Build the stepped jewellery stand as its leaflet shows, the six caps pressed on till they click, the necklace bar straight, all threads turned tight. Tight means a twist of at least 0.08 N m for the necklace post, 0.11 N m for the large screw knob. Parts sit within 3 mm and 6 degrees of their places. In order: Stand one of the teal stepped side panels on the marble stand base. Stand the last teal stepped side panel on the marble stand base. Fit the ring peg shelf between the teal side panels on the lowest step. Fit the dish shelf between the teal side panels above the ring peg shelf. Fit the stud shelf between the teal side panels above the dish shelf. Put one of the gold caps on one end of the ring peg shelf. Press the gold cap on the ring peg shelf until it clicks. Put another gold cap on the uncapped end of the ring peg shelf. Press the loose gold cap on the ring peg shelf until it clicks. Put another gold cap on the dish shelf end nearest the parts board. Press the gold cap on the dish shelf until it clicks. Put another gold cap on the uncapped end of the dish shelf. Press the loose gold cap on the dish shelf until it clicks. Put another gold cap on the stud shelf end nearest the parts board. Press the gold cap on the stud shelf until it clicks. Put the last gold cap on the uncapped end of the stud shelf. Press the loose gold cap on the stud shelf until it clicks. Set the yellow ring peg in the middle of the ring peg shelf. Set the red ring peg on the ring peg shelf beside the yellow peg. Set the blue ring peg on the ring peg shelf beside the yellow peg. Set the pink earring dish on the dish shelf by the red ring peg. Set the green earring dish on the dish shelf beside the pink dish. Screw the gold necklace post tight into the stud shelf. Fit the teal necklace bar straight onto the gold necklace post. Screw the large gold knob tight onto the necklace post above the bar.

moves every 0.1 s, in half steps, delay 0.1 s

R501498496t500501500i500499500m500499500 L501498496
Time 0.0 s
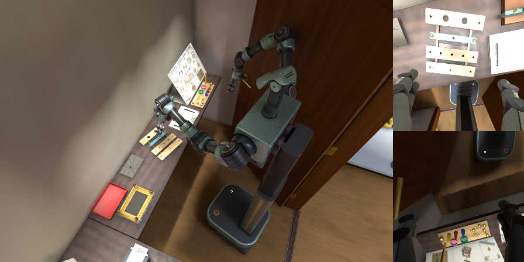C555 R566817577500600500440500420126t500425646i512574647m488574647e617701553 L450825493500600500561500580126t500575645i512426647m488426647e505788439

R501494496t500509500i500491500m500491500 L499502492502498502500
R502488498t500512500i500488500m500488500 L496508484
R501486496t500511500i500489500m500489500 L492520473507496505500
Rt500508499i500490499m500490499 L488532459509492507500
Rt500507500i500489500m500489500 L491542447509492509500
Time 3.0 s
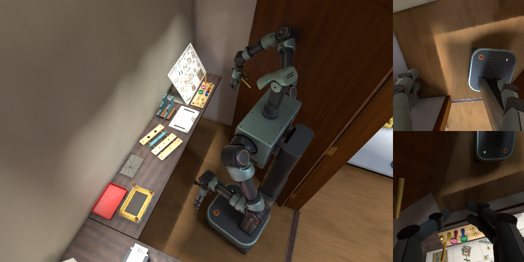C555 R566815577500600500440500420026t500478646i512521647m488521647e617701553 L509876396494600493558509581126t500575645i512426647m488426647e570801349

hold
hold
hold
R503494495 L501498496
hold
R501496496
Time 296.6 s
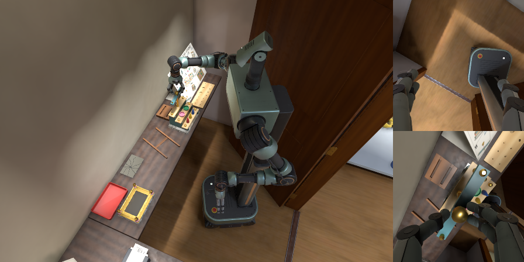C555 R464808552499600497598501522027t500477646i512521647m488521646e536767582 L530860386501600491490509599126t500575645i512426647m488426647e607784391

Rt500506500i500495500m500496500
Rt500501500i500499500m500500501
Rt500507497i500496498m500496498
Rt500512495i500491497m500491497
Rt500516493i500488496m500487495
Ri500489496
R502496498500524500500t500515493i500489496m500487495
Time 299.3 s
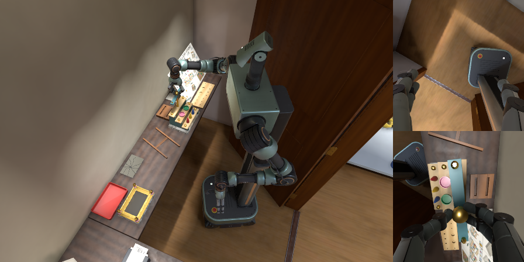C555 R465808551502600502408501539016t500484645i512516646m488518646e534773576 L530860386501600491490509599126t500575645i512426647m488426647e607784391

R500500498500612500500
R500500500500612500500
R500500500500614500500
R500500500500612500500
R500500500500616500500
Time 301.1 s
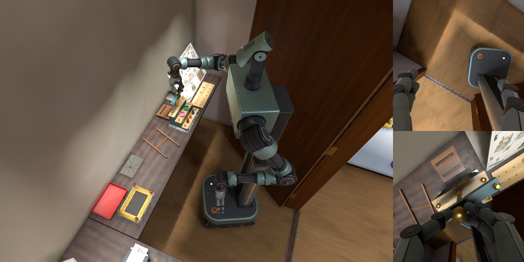C555 R464808551501600497579501561020t500481646i512518646m488519646e535769580 L530860386501600491490509599126t500575645i512426647m488426647e607784391

Rm500501500
Rt500498500
R502496498500474500500i500501500
R502496498500430500500t500498500
R502496498500400500500
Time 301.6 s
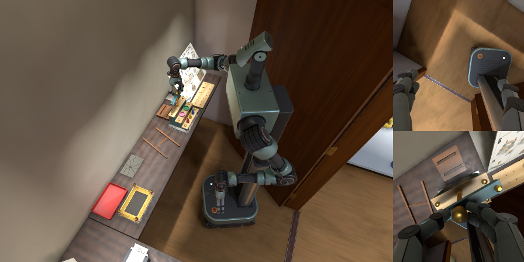C555 R464808551501600497575501567025t500479646i512520646m488522647e535769580 L530860386501600491490509599126t500575645i512426647m488426647e607784391

R502498498500390500500
R504498497500388500500
R504498497502388500500
R504498497500384500500
R504498497500384500500
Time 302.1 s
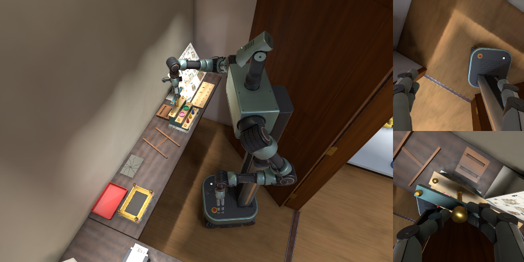C555 R464808551503600499487501599027t500477646i512521646m488522647e534772577 L530860386501600491490509599126t500575645i512426647m488426647e607784391

R504498497500386500500
R504498497500388500500
R504498499500386500500
R504498501500384500500
R504498501500386500500
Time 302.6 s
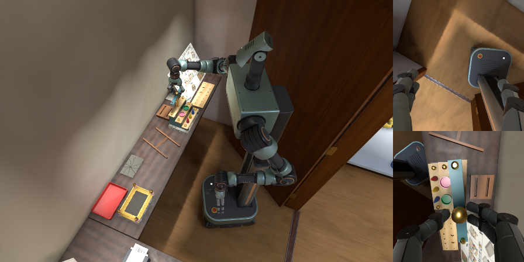C555 R464808551502600503404501528027t500477646i512521646m488522647e534773576 L530860386501600491490509599126t500575645i512426647m488426647e607784391

R504498499500386500500
R502498500500386502500
R502496502500384502500
R502498502500388500500
R502498502502386500500
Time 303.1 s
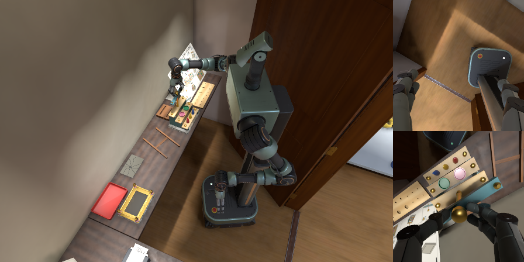C555 R465808551498600503428501430027t500477646i512521646m488522647e536770579 L530860386501600491490509599126t500575645i512426647m488426647e607784391

R500498500502388500500
R500498500500384500500
R500498500500384500500
R500498500500386500500
R500498500500388500500
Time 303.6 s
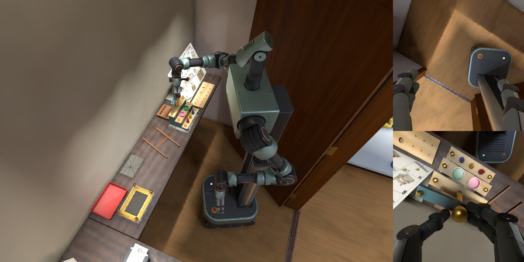C555 R464808552496600500524501403027t500477646i512521646m488522647e538766582 L530860386501600491490509599126t500575645i512426647m488426647e607784391

R500498498500388500500
R500498498500386500500
R499498496500388500500
R499498496500388502500
R499498496500386502500
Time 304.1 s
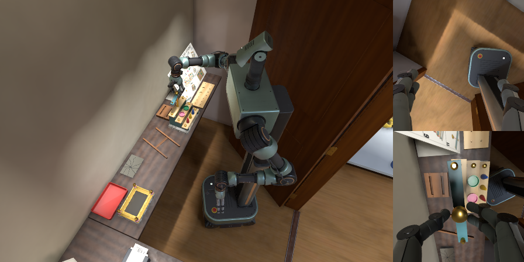C555 R464808552498600497596501472027t500477646i512521646m488522647e537766583 L530860386501600491490509599126t500575645i512426647m488426647e607784391

R502498498502412500500
R502498498502454500500
hold
hold
Rt500505500i500496500m500496500
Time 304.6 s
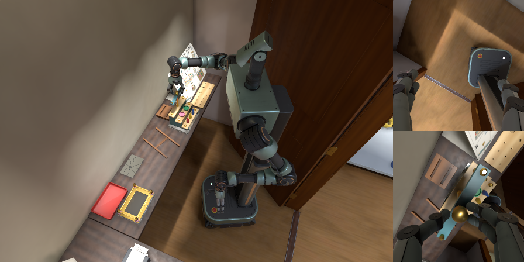C555 R464808551499600497598501522027t500477646i512521646m488522647e536767581 L530860386501600491490509599126t500575645i512426647m488426647e607784391

Rm500495500
Rt500505500i500496500
Rt500504500i500496500m500495500
Rt500504498i500498499m500498499
Rt500510496i500494498m500493498
Rt500515493i500490496m500489495
Rt500516493i500489496m500488495
R502498500500508500500i500488496m500487495
